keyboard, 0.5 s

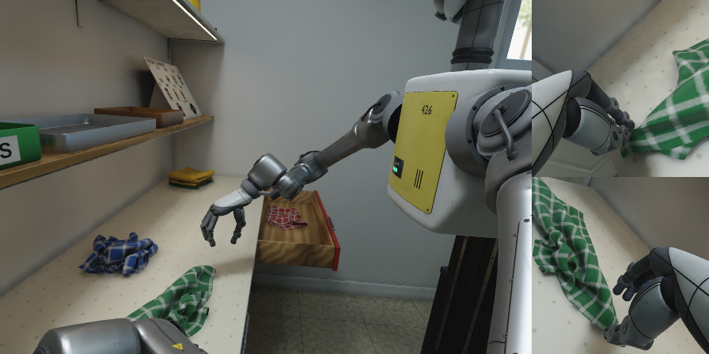R -92 390 745, -8 100 -3, -94 -9 -34, 44, tips 14 21 134, 25 80 136, 6 81 135, -11 81 131. L -267 457 268, -5 100 2, 97 5 -24, 0, tips 18 -49 132, 27 -57 137, 4 -51 134, -11 -51 131. Base. Camera 1313, 2 26 97, 100 -7 0

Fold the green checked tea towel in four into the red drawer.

R> x1 L> a62 f17 w14 e5 j1 index -1 1 0
